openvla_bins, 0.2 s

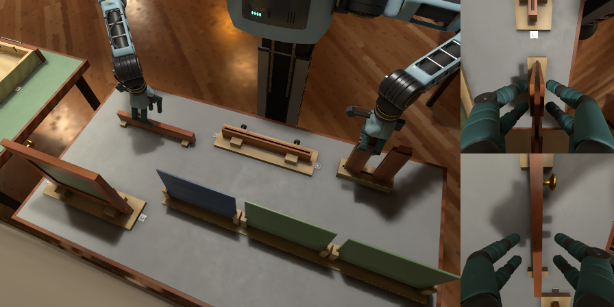R -284 -135 1051, 6 52 85, 38 -80 46, 48, tips 19 -32 131, 19 32 131, -19 32 131, -19 -32 131. L 391 -28 840, 6 51 86, 38 -81 46, 24, tips 19 20 131, 19 -21 131, -19 -21 131, -19 21 131. Base. Camera 910, -6 -52 -85

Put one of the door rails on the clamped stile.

128 128 128 128 128 128 110 128 128 128 128 128 128 128 128 128 128 128 128 128 129 129 128 128 128 36 128 126 128 128 130 128 128 130 128 128 126 128 128 128 128
